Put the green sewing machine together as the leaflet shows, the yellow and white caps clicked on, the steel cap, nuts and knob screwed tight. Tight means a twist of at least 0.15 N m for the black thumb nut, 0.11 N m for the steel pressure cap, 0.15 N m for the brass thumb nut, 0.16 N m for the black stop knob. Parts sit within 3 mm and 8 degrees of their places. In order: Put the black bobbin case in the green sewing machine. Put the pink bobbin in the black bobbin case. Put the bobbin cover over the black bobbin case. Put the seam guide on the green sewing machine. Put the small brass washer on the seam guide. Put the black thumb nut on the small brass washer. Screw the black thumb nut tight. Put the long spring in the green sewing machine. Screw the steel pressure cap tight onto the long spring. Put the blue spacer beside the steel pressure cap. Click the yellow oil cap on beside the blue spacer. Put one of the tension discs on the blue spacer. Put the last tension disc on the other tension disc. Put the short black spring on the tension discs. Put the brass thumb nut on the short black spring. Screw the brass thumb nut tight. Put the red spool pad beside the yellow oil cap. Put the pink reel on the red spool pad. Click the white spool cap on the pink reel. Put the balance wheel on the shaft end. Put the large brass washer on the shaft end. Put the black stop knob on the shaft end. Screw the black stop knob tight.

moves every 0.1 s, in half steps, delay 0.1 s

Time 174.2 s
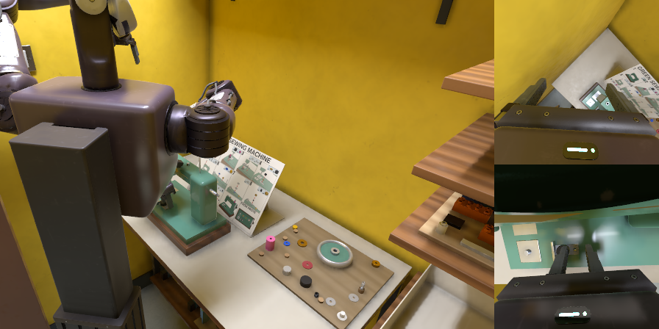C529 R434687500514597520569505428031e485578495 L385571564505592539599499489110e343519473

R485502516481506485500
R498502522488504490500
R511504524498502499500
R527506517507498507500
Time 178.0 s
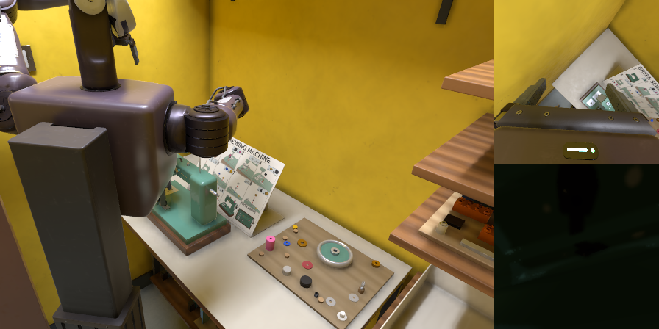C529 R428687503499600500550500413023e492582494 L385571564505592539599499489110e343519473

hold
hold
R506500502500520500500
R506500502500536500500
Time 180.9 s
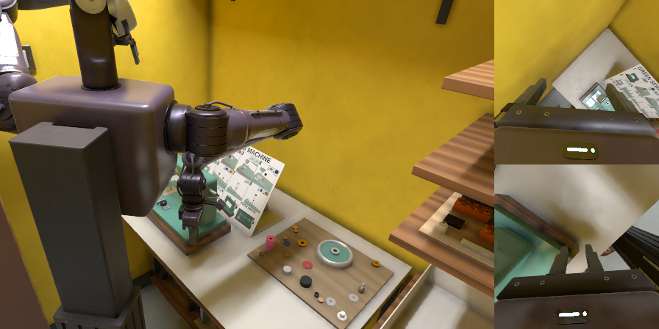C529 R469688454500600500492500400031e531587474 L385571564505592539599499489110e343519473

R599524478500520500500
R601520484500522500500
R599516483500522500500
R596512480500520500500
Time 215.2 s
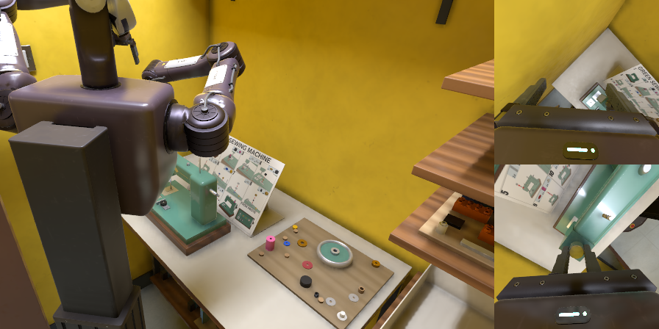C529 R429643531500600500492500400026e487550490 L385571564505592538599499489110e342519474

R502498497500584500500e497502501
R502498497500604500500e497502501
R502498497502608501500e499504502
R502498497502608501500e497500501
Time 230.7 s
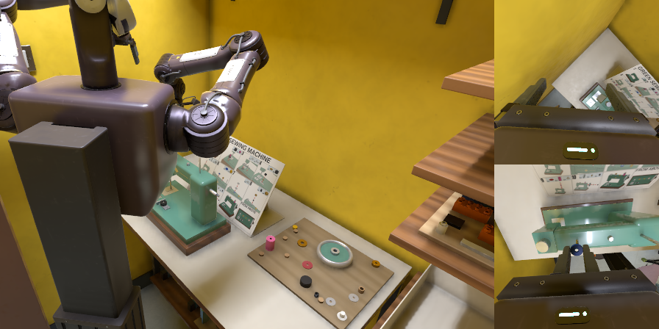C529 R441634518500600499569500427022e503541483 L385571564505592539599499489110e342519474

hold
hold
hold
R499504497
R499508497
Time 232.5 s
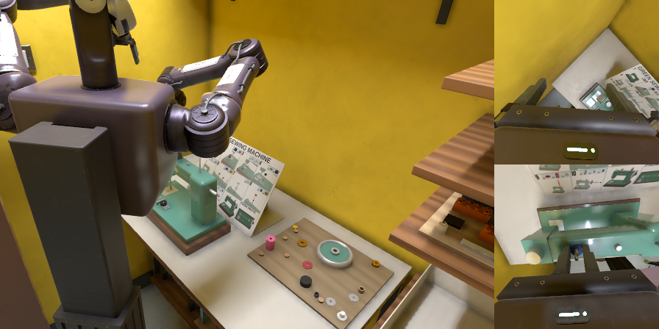C529 R442645518499600500569500427022e503547486 L385571564505592539599499489110e342519473

hold
hold
hold
R501496498
R501484498
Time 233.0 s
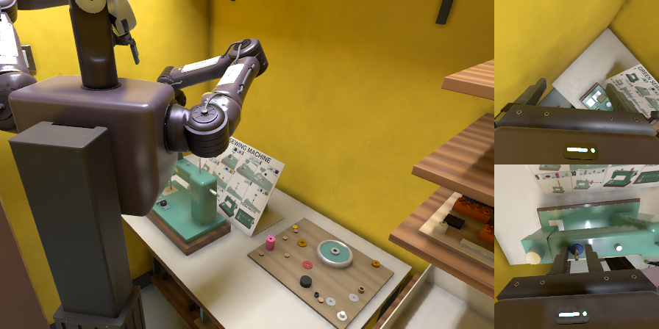C529 R442645518499600500569500427031e503547486 L385571564505592539599499489110e342519474

R502468497
R502450497
R507440497500502500500
R528448504500510500500e513472480
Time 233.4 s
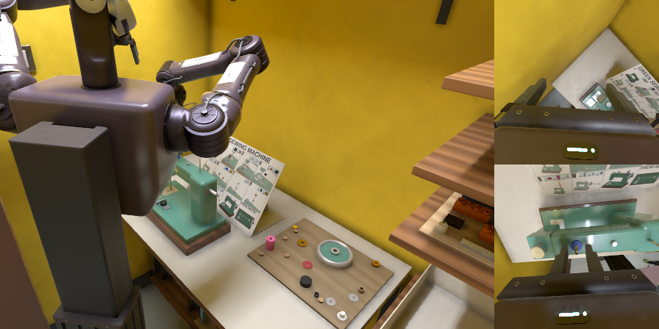C529 R442638518499600500569500427031e504543484 L385571564505592538599499489110e342519474

R554466513500518500500e523470472
R580482523500528500500e537482472
R600492529500534500500
R608496528500536500500
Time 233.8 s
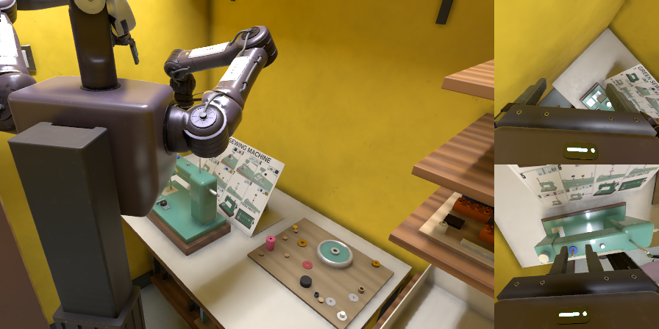C529 R452630521500600500558500419031e510537478 L385571564505592539599499489110e343519473

R608496528500538500500
R605496529500538500500
R605496529501536498500
R605498525501536498500
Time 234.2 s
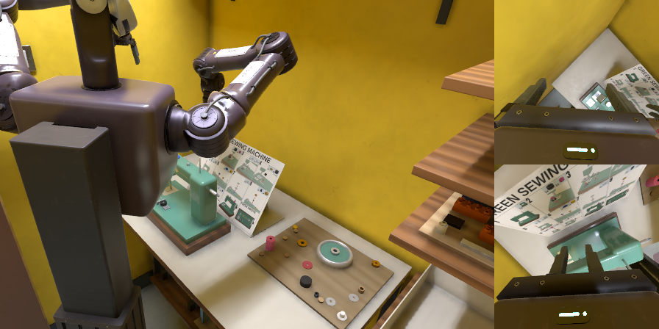C529 R476629528499600500533500406031e522540472 L385571564505592538599499489110e343519474

R605500522500538500500
R607504518500538500500
R608508512501536498500e520510487
R607512504499536497500
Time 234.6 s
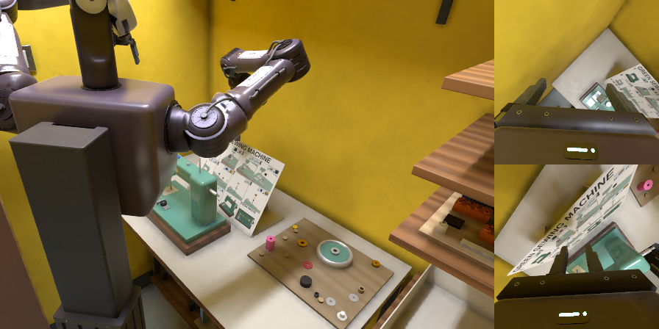C529 R500630534499600500505500400031e530543467 L385571564505592539599499489110e342519473

R605514498501538498500
R605520488501538498500
R603524480500536500500
R600530474500534500500
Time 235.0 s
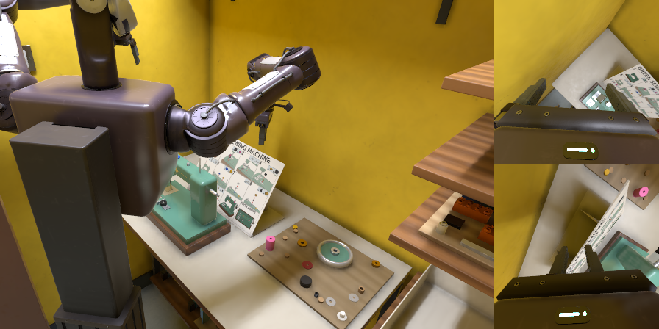C529 R524634534500600500476500403031e537547461 L385571564505592539599499489110e342519473

R595534466501532498500
R589540457501532498500
R582546450500532500500
R572554446500534500500
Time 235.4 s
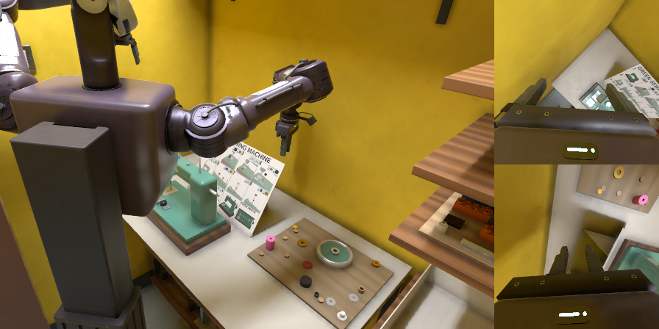C529 R546642527500600500452500412031e544553454 L386571564505592539599500489110e342519473

R562564444501536498500e529550462
R544572443501538498500e528556461
R532576439498538499500e522554462
R514580440500538500500e516548468
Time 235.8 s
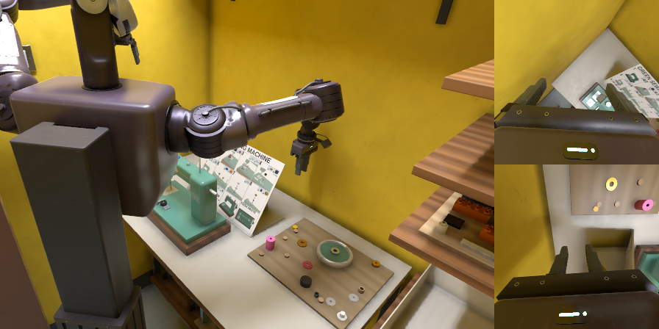C529 R560656515500600501430500429031e551563444 L386571564505592539599500489110e343519473

R500586441500536500500e513544468
R486588444501534498500e511536471
R478588446501534498500e504536479
R477586454500530500500
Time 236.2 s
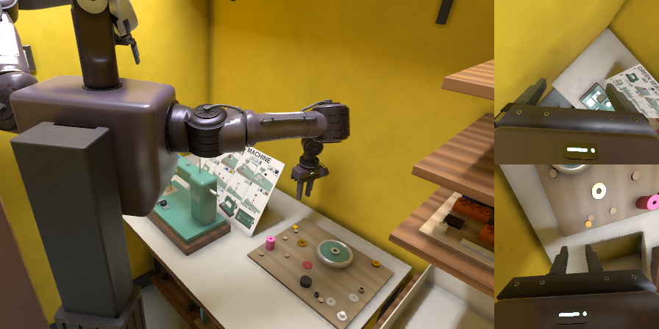C529 R561676502500600500413500451031e554573436 L386571564505592539599500489110e342519474

R479584463500522500500
R485564479502512501500
R492540490
R498518496501502498500
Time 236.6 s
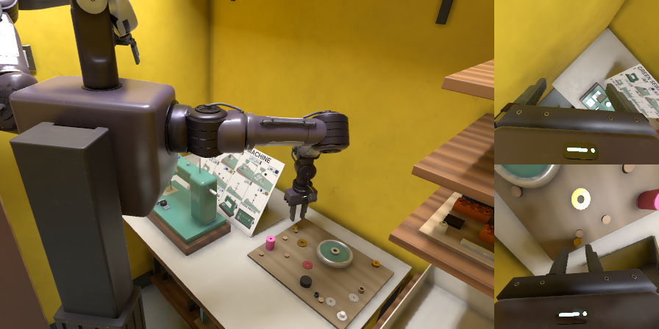C529 R557694494500600500406500467031e554578435 L386571564505592539599500489110e343519474

hold
hold
hold
hold
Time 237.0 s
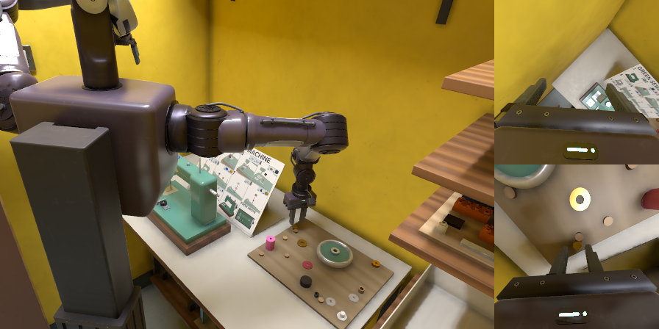C529 R557696494500600500405500468031e554579436 L386571564505592539599500489110e343519474

hold
R496496500
hold
R496496500
hold
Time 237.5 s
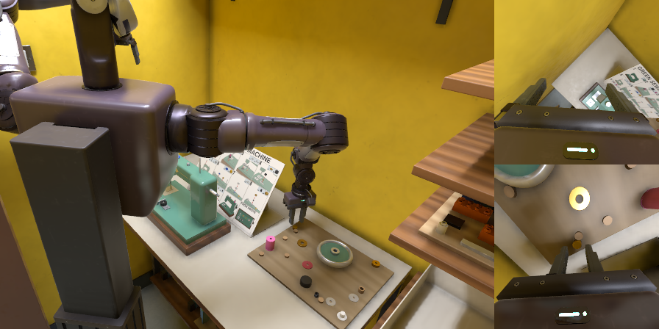C529 R557696494500600500405500468031e554579436 L386571564505592539599500489110e343519474

hold
hold
R498512496
R498526496
R498528499
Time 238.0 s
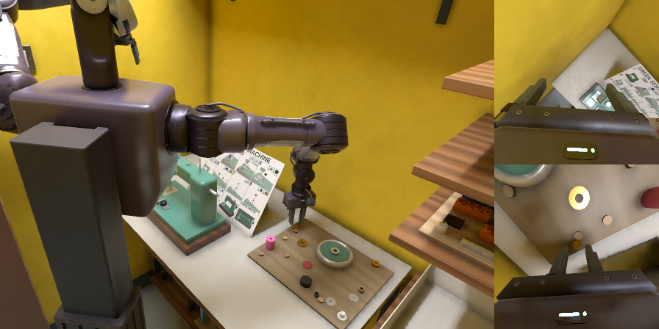C529 R556698494500600500405500468031e554580437 L386571564505592539599500489110e343519474

R498524499
R498512499
hold
hold
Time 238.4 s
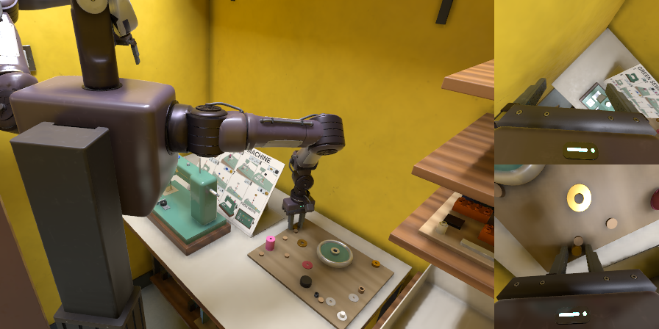C529 R557703494500600500405500468031e553581439 L386571564505592538599500489110e343519474

hold
R498498499500500500469
hold
hold
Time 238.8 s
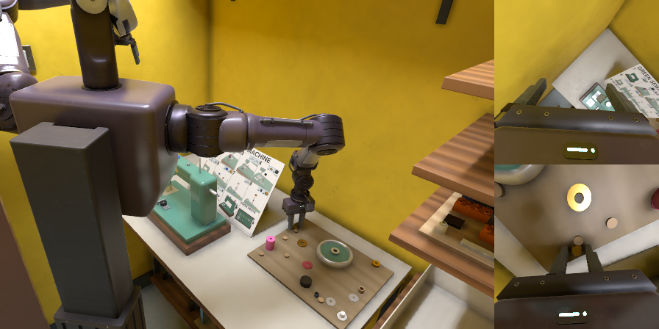C529 R557702494500600500405500468031e553581439 L386571564505592539599500489110e343519474

R498498496
hold
hold
R498496499
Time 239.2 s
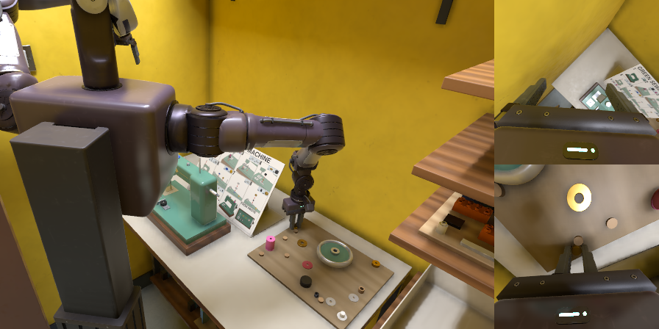C529 R557703494500600500405500468018e553581439 L386571564505592539599500489110e343519474

R498484499
R498466499
R501438503500498500500
R504416509500494500500
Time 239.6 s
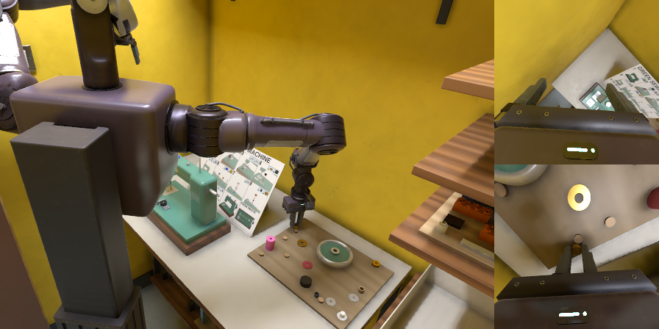C529 R557699494500600500405500468018e554580437 L386571564505592538599500489110e343519474

R509406523500486500500
R515406536500480500500
R519408545499476502500
R518410550498474499500
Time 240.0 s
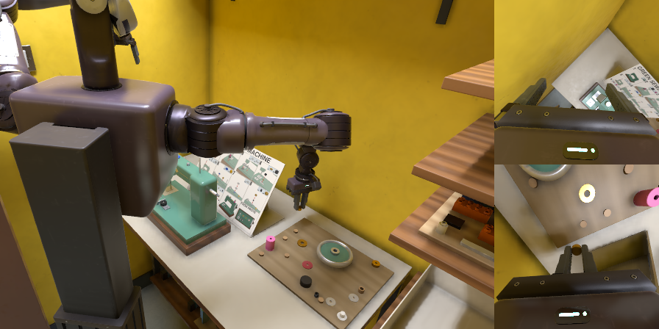C529 R559680499500600501409500459018e555576433 L385571564505592539599500489110e343519474

R514408552498470499500e488470545
R508408550500468500500e485464550
R497412546500468500500e484470547
R483418541500466500500e482464543
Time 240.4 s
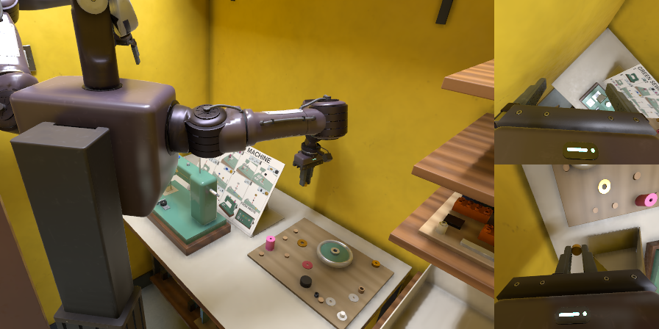C529 R563657513499600500422500437018e552568442 L386571564504592538599500489110e342519474

R469426537500464500500e481460538
R459434531499464497500e480460535
R446446522498464499500e481464530
R434454517500464500500e482468524
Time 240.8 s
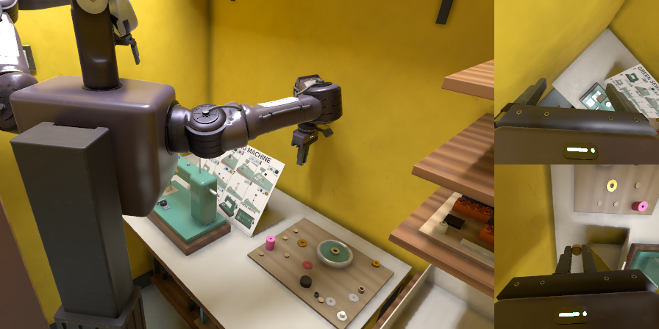C529 R556642521500600500443500418018e549560448 L386571564505592539599500489110e342519474

R423462513500464500500e483468520
R415470507500464500500e483468520
R405478501500464500500e484474518
R397482498502464501500e480470520
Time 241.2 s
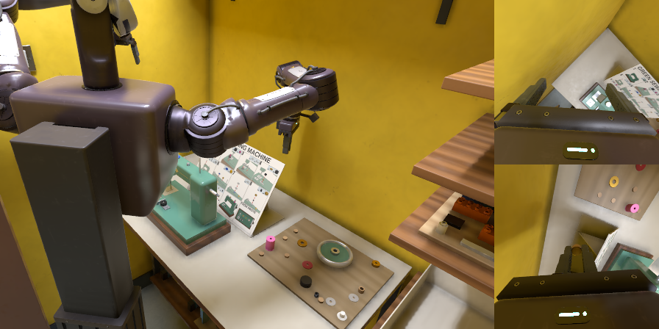C529 R541635523500600500464500407018e547555450 L386571564505592539599500489110e342519473

R395486497499464502500e475468524
R393488496499466502500
R394488494500466500500
R394488494500464500500
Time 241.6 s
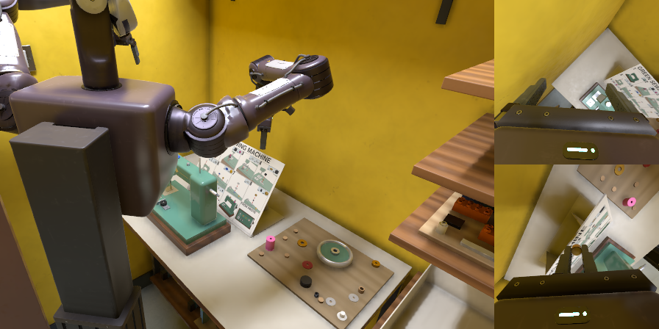C529 R518632523500600500491500400018e542549454 L385571564505592539599500489110e343519474

R393488493499464502500e457466537
R393490493501466503500e452462538
R395490490502466501500
R395494485500464500500
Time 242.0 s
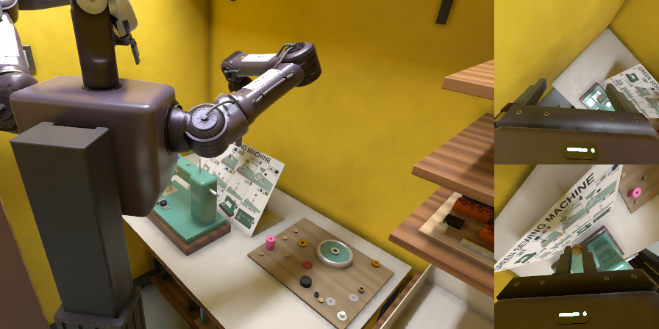C529 R495630522500600500518500402018e534542461 L385571564505592539599500489110e343519474

R399498480500464500500
R402502475500464500500
R408508465499464502500
R415514455501464503500
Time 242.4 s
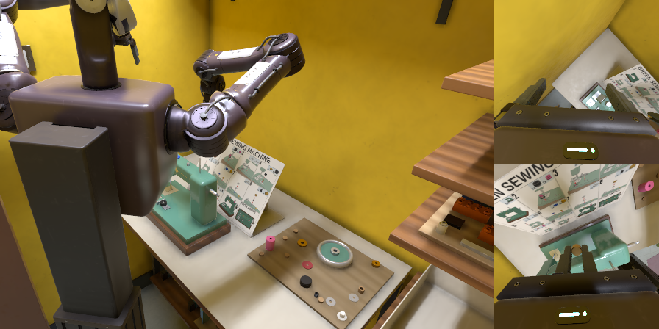C529 R470630517501600500548500412018e523539471 L385571564505592538599499489110e343519474

R428524445502468501500e470498521
R446530439500472500500e474500519
R468526453500482500500
R485522471499490502500
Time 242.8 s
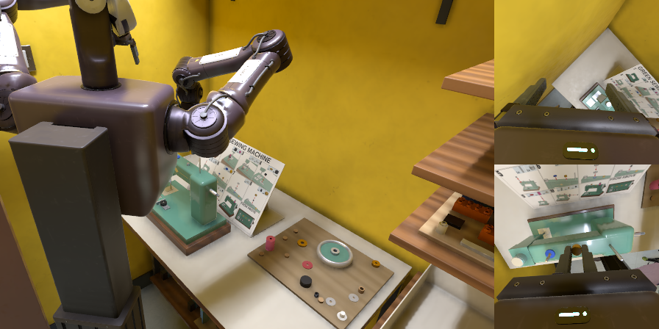C529 R456635507500600500566500424018e518539474 L385571564505592539599499489110e343519474

R496516488
R500512496
hold
hold
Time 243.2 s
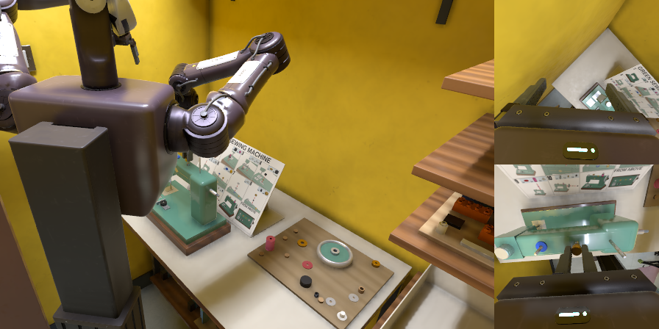C529 R454639504500600500569500428018e517540476 L385571564505592538599499489110e343519474

hold
hold
hold
R502500497
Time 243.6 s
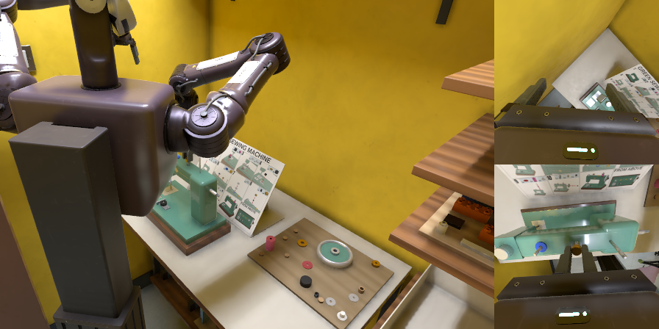C529 R454639504500600500569500427018e517541476 L385571564505592539599499489110e343519474

hold
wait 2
R501504498
R501510498
R501512498
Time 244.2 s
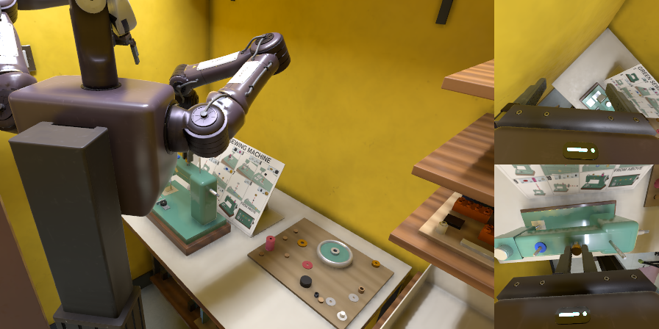C529 R454640504500600500569500427018e517541476 L385571564505592539599499489110e343519474

R501512498
R501508498
R499504497
hold
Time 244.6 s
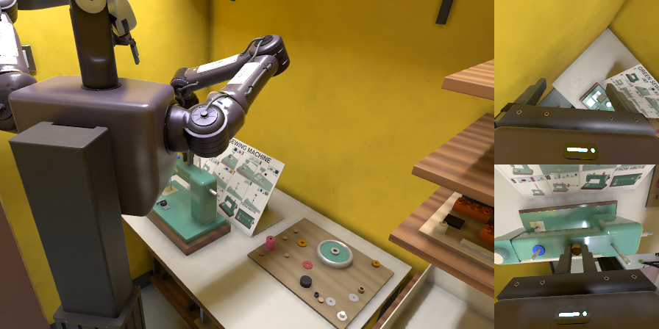C529 R454643504500600500569500427018e517542477 L385571564505592539599499489110e343519474

hold
hold
R501502498
R501508498
R499510497
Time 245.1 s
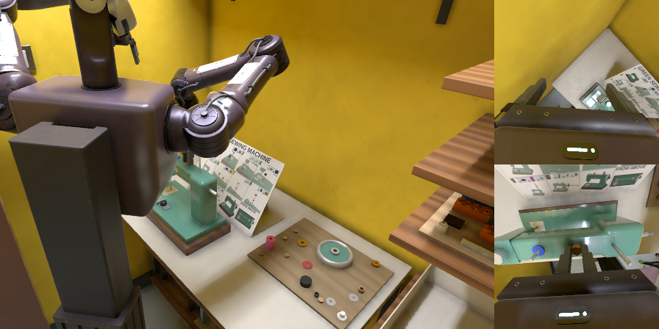C529 R454643504500600500569500427018e517543477 L385571564505592539599499489110e343519474

R499512497
R499518497
R500522496
R502522497
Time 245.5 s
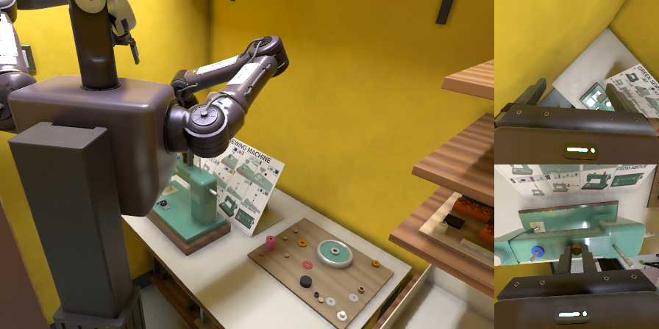C529 R454644504500600500569500427018e517543478 L385571564505592539599499489110e343519474

hold
hold
hold
R502510497
R502506497
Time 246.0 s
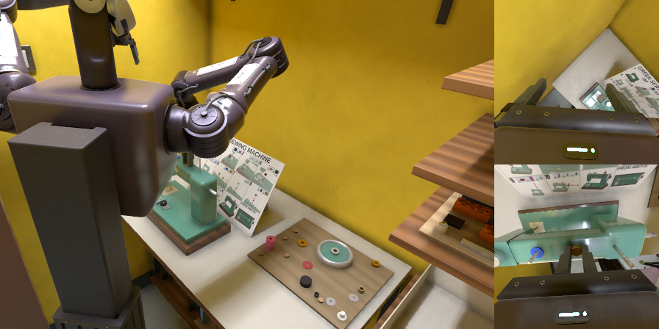C529 R454645504500600500569500427018e517543478 L385571564505592539599499489110e343519474

R501500498
R501496498
hold
hold
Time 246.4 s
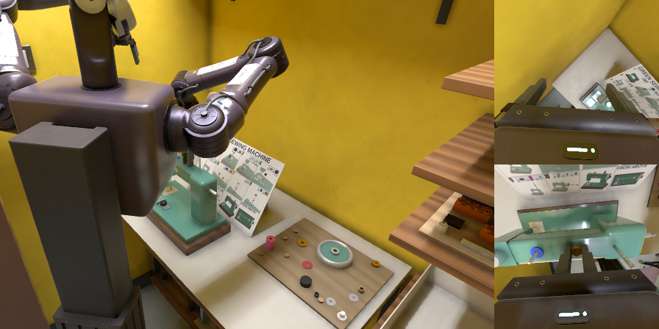C529 R454645504500600500569500427018e517543478 L385571564505592538599499489110e343519474

R501496498501500498524
hold
hold
hold
hold
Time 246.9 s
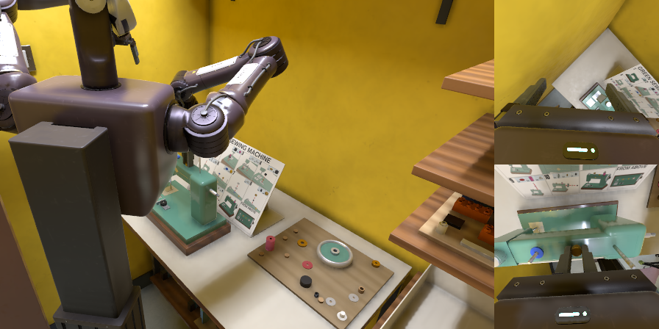C529 R454645504500600500569500427019e516543478 L385571564505592539599499489110e343519474

R500498496
hold
hold
R499492497
